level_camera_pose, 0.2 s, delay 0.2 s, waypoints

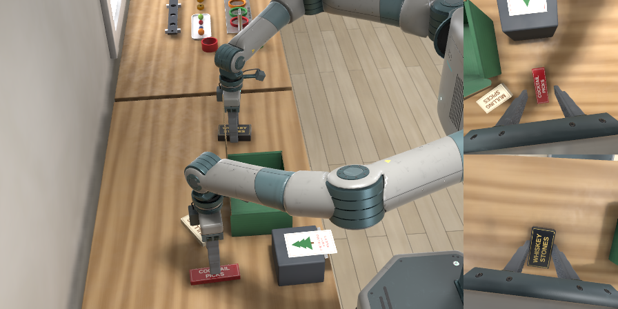R -47 1212 1609, 0 100 0, -5 0 -100, 56. L -97 1156 1054, 0 100 0, 13 0 -99, 70. Base. Camera 1227, -3 63 78, 100 5 0
R488803652500600500495500400056 L476789513500600500513500401070 B500500500

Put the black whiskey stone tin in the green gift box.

R489794650501600500495501400050
